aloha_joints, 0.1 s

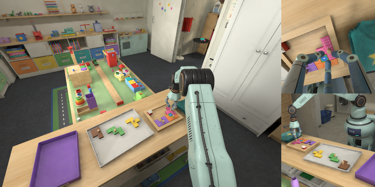R joints 39 52 68 6 54 101, 481 -398 80, 1 0 -100, -80 -60 -1, 23, tips 0 -19 147, 17 10 147, -17 10 147. Torso joints 287. Base. Camera 44 164 750, 66 -42 -63, -54 -84 0
[0.674, 0.908, 1.189, 0.100, 0.942, 1.768, 0.16, 0.000, -0.019, 0.147, 0.017, 0.010, 0.147, -0.017, 0.010, 0.147, 0.287, 0.000, 0.000, 0.000]

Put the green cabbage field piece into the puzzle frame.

[0.643, 0.852, 1.248, 0.096, 0.938, 1.800, 0.16, 0.000, -0.019, 0.146, 0.017, 0.010, 0.147, -0.017, 0.010, 0.147, 0.287, 0.000, 0.000, 0.000]
